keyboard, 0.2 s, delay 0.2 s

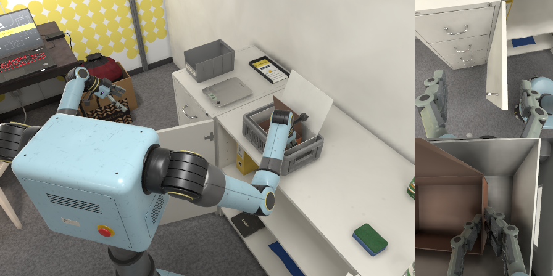R 287 1068 1008, 26 92 30, 56 11 -82, 2. L -414 990 1237, 63 76 17, 27 -2 -96, 104. Camera 1987, -3 71 71, 100 4 0

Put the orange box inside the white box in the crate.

R> z15
